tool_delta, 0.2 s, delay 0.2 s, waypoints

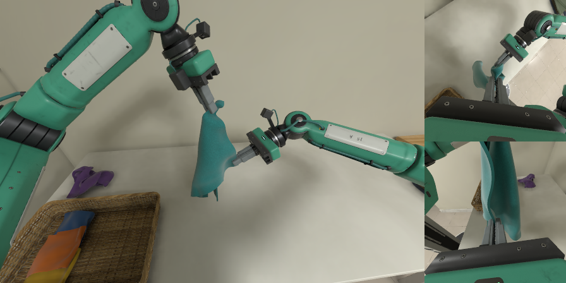R 73 334 355, -85 47 -23, -27 -3 96, 3. L -5 158 360, 41 91 9, 67 -24 -70, 4. Base. Head -5 36. Camera 646, 0 59 81, 100 0 0

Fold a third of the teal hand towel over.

R510539459487480500497 L507454493504509456496 B500500500 E500500
